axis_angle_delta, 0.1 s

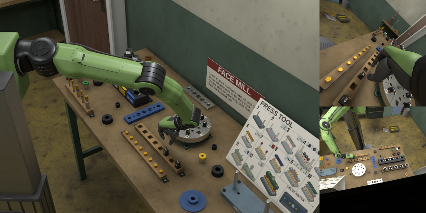R 199 -556 903, 8 2 -100, 68 73 7, 14, tips 15 26 124, 15 68 126, 6 43 74, -10 40 66. Base. Camera -1043 -579 2063, 78 3 -62, 4 -100 -1

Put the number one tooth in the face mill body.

position: -0.3 0.4 -2.1; rotation: -0.51 -0.07 -0.86 5.6; gripper: 1.4; thumb: 0.0 0.0 0.0; index: 0.0 0.0 0.0; middle: 0.0 0.0 -0.1; ring: 0.0 0.0 0.0
base: 0.0 0.0 0.0
